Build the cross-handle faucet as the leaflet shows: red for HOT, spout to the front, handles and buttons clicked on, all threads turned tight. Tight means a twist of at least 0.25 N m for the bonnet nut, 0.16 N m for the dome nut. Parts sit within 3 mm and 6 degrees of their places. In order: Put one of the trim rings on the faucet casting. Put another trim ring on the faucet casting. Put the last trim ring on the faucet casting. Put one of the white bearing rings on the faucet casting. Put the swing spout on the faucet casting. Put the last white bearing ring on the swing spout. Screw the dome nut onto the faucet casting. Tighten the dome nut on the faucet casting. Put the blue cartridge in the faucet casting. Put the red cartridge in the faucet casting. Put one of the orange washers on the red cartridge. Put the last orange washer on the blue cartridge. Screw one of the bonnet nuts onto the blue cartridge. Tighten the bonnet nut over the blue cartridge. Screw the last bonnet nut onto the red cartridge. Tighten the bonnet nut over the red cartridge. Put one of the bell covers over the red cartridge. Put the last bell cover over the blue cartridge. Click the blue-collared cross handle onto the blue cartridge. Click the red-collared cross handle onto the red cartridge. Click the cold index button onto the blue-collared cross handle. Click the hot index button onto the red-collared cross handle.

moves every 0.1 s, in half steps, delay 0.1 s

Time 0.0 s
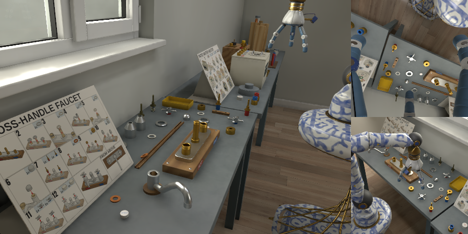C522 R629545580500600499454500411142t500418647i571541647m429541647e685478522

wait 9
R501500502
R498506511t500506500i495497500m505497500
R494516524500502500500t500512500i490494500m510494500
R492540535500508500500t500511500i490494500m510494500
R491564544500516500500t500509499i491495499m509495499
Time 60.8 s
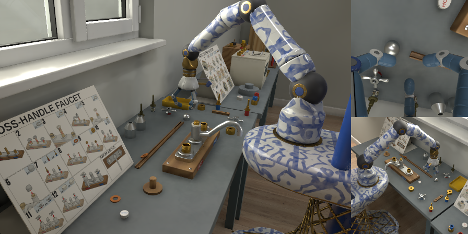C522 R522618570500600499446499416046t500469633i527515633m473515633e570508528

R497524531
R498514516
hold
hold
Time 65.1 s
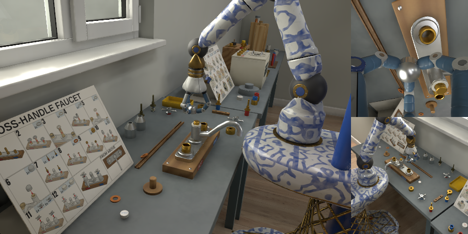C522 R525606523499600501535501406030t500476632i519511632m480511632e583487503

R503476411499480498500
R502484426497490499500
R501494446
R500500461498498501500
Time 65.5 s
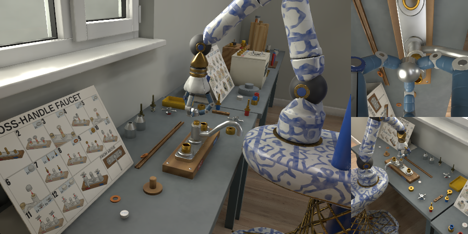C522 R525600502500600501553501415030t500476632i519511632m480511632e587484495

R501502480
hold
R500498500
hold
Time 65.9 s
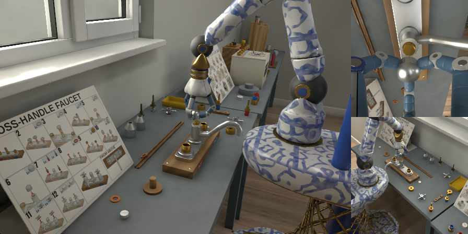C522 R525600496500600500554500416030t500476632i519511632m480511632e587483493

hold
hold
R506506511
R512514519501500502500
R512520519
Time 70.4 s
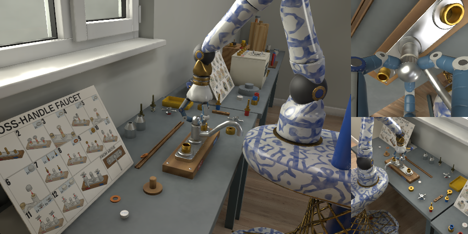C522 R528607501498600499599501487030t500476632i520511632m481512632e579485475

Rt500501499i498499499m502498499
R500498500500496500500t500499500i501500500m499500500
R500498500500492500500t500499500i501501500m499501500
R499500498501474497500t500498500i501501500m498501500
R499500498503450497500t500498500i502501500
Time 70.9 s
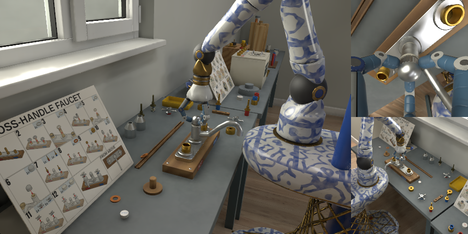C522 R528607501499600499600501492034t500475632i522512633m479513632e579485475

R499500498504422499500t500496500i503501500m497502500
R498500501502400499500t500498500
R499500503500392500500i502500499
R499500503500392500500i502501499
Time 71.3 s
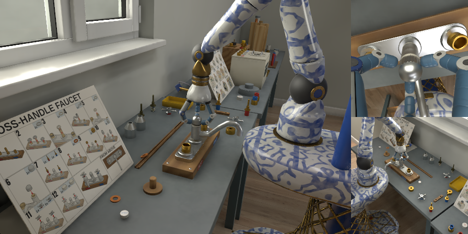C522 R527607501500600500587500550040t500472632i524513633m477514632e579485477

R500500500500390500500i501501500m499500500
R500500500500390500500i500501500
R498498501500390500500
R500498500500390500500
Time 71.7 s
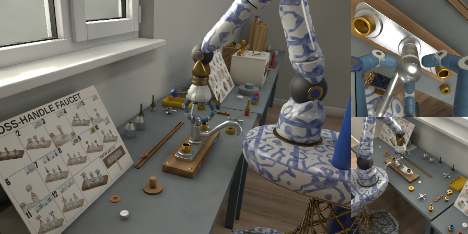C522 R527607501500600500523500597041t500472632i525514633m476514632e579484481

R500500500500390500500
R500500500502392499500
R498500501502392499500
R498500501500390500500
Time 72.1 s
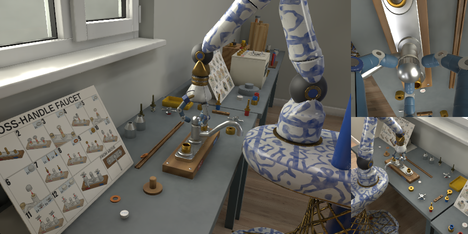C522 R527607501500600500455500589041t500472632i525514633m475514632e580484484

R500500500500390500500
R500498500500390500500
R500498500500390500500
R500500500502390499500
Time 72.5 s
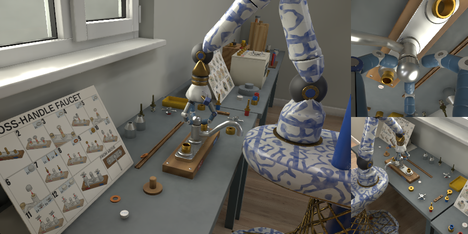C522 R527607501500600500402500519041t500472632i525514633m475514632e581484487

R499500498502390499500
R501500497502390499500
R502500499499392498500
R500500500499392498500
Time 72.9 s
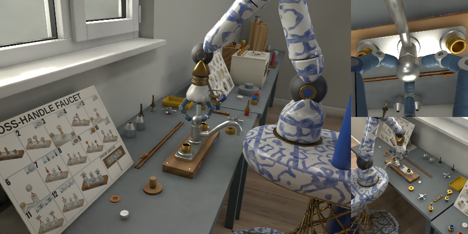C522 R527607500500600500413500450041t500472632i525514633m475514632e582484490

R500500500500390500500
R503500501502392499500
R503500501502408499500
R500500500500430500500
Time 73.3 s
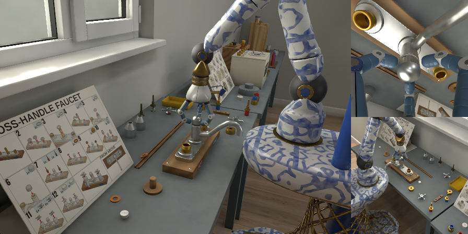C522 R527607500500600500483500401041t500472632i525514633m475514632e582484493

R500500500500462500500
R500500500500486500500
hold
hold
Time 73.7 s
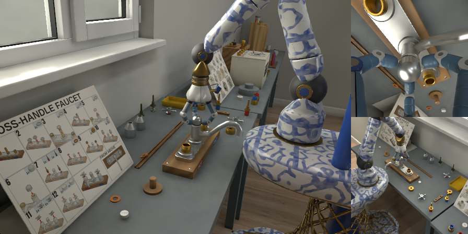C522 R527607500500600500509500400041t500472632i525514633m475514632e583485494

Rt500503500i498499500m502499500
Rt500505500i496498500m504498500
Ri496498500
Rt500499500i496498500m504497500
Rt500498500i496498500m504497500
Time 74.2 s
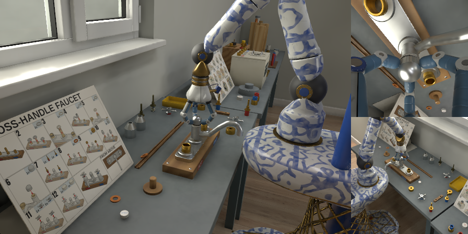C522 R527607500500600500508500400034t500475633i522513633m479513632e583485494

Ri500499500m504497500
Rt500502499i497498498m503499498
Rt500507497i491495495m508496495
R500500500500506500500
R500498500500526500500t500506497i490495494m509495494
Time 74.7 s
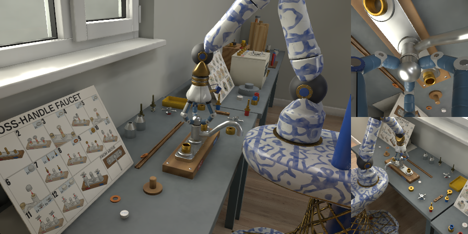C522 R527607500500600500508500400031t500475632i520511632m481511632e583485494

R500498500500552500500t500506497i490494494m510495494
R500498500498580501500
R500498500498600501500t500507497i489495494m510494494
R500498500500608500500t500508496i487494492m511493492
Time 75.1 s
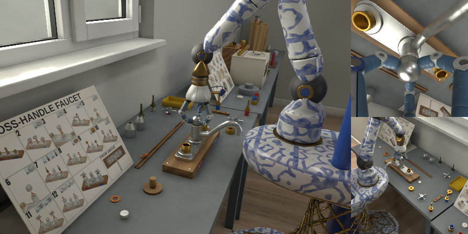C522 R527607500500600500463500407030t500476632i520511632m482511632e582485493

R500498500500608500500t500509495i486493491m513492491
R500498500501608502500t500510495i485493491
R500498500501608502500
R499498498498610501500
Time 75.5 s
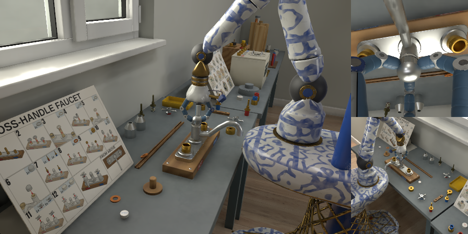C522 R527607501500600500408500461030t500476632i520511632m481511632e581484490

R499498498498610501500
R499498498500610500500
R499498498501608502500
R499498498501608502500
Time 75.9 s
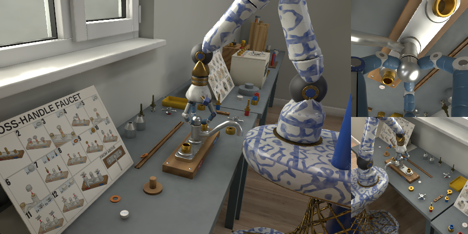C522 R527607501501600500408501539030t500476632i519511632m481510632e581484487

R499498498498610501500
R499498498498610501500
R499498498500610500500
R499498496500608500500
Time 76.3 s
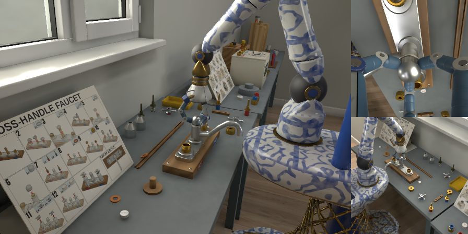C522 R528607501500600500465501594030t500476632i519511632m481511632e580484484

R497498497501608502500
R497498499501610502500
R497498499500610500500
R499498498500610500500
